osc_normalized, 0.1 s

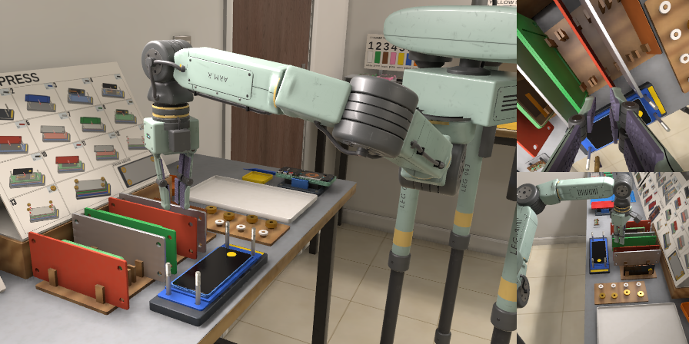R 686 -204 981, -1 0 -100, -100 5 1, 18. Base. Camera 1034 572 1306, -54 -78 -31, -83 56 3

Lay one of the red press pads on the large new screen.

[0.031, -0.119, -0.007, 0.000, 0.006, 0.244, 0.69, 0.000, 0.000, 0.000]
